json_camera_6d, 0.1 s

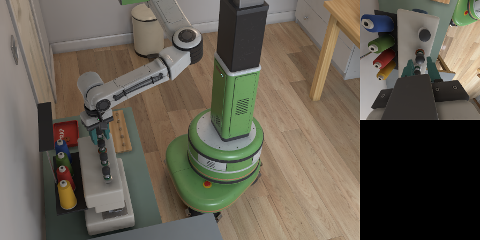R -274 61 1527, -1 73 69, 82 -39 41, 35. Base. Camera 2128, 0 -73 -69
{"arm": {"position": [-0.274, 0.061, 1.527], "rotation": [-0.566, -0.568, 0.597, 0.824, -0.385, 0.415], "gripper": 0.035}, "base": [0.000, 0.000, 0.000]}

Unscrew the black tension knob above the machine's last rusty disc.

{"arm": {"position": [-0.274, 0.063, 1.530], "rotation": [-0.565, -0.568, 0.599, 0.825, -0.384, 0.414], "gripper": 0.035}, "base": [0.000, 0.000, 0.000]}
